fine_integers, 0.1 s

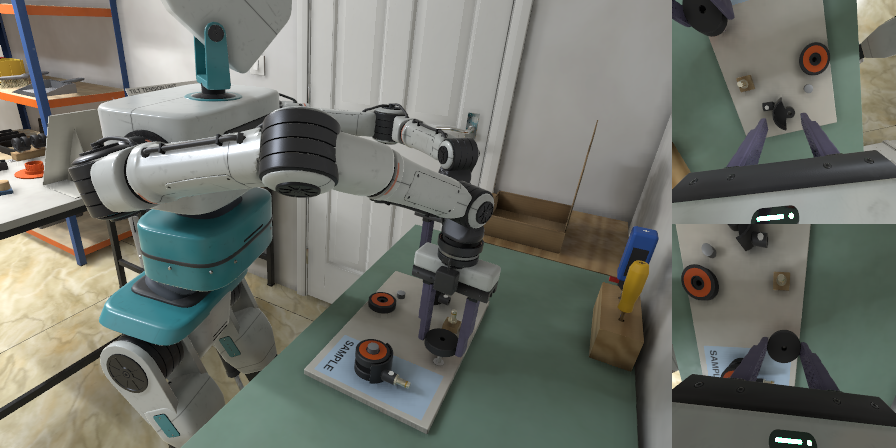R 535 -65 866, 0 0 -100, 95 -32 0, 59. L 507 143 886, 0 0 -100, -95 32 0, 62. Base. Camera 519 -706 1372, -26 87 -43, 95 30 4
53511,-6528,86626,-25498,-18322,9,5859,50713,14317,88596,18338,-25492,9,6193,0,0,0

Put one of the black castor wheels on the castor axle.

53502,-6559,86670,-25503,-18312,10,4885,50705,14333,88599,18340,-25491,10,6193,-18,-9,1
